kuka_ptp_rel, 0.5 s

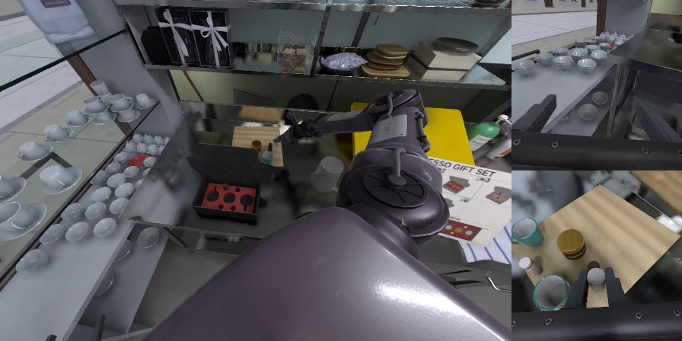R joints 77 78 -123 66 0 20 -90, 543 -599 962, 70 11 -71, 15 -99 0, 22. L joints -40 57 -13 94 20 25 -135, 407 371 910, 90 -33 -29, -35 -94 -4, 110. Torso joints 873. Base. Head -42 52. Camera 110 -52 1577, 46 -41 -79, -67 -74 0

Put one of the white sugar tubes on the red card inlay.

R: PTP_REL {A1 14.11, A2 13.00, A3 10.53, A4 23.13, A5 -24.63, A6 -13.92, A7 -5.70}
R: GRIP(14.1)
L: PTP_REL {A1 0.14, A2 -0.01, A3 -0.05, A4 -0.04, A5 -0.10, A6 -0.07, A7 -0.01}
